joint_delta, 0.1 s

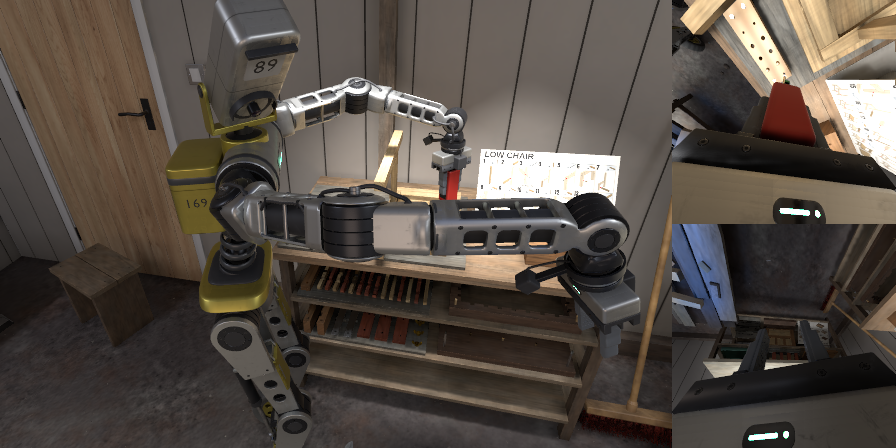R joints 117 50 -127 47 -64 74 169, 582 -495 1123, 30 1 -95, -5 100 0, 44. L joints 98 27 -113 57 -72 77 143, 586 224 994, 1 -2 -100, 90 44 0, 42. Torso joints 471. Base. Camera 189 -927 1620, 4 85 -53, 100 -7 -4

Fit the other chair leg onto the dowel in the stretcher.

R501501500502499499501500 L527503508505506529502490 B500500500
